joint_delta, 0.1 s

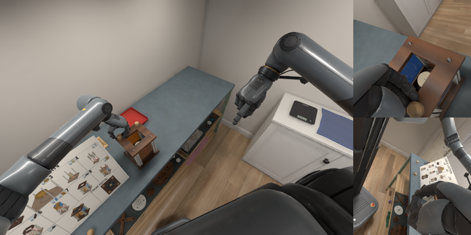R joints -15 80 27 116 122 -99 -74, 368 -393 406, -2 -3 -100, -17 98 -3, 0, tips 35 77 94, 30 110 121, 6 40 65, -13 37 60. L joints 47 33 -49 81 67 -77 -39, 593 106 201, -4 31 -95, -12 94 32, 30, tips 16 -24 123, 26 -71 125, 6 -70 124, -13 -40 65. Torso joints 897. Base. Camera 123 -27 799, 61 -23 -76, -35 -94 0

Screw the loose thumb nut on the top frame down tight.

R500500500501500500500500t500500500i500500500m500500500r500500500 L452505517554377531809501t500500500i500500500m500500500r500500501 B500500500
